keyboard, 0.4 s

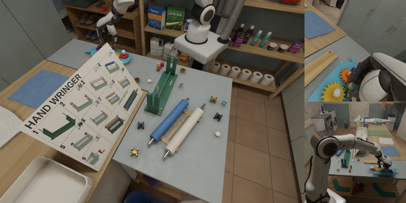R -268 508 824, 0 100 0, -96 0 29, 26, tips 21 43 176, 34 90 178, 9 91 178, -14 58 87, -31 56 79. Base. Camera 593, 0 81 59, 100 0 0

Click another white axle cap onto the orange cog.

> d52 r35 s53 q8 ring 0 0 3 little 0 -2 3
